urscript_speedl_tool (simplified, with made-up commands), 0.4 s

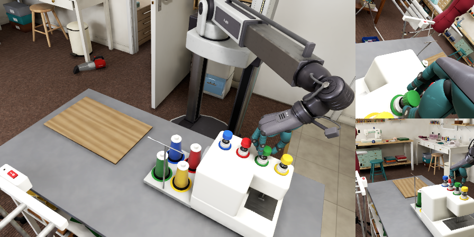R 290 525 489, 0 100 0, -100 0 7, 25, tips 14 24 123, 24 64 123, 6 65 123, -8 29 64, -17 31 56. Base. Camera 798, 4 65 76, 100 -6 0

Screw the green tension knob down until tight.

speedl(in_tool([0.004, -0.005, -0.002, 0.00, 0.00, -1.94]), a=5)
rq_move(148)
set_thumb([0.001, -0.018, -0.002])
set_index([0.000, 0.026, 0.001])
set_middle([0.000, 0.020, 0.000])
set_ring([0.000, 0.001, 0.013])
set_little([-0.002, 0.001, 0.008])
set_base([0.000, 0.000, 0.000])
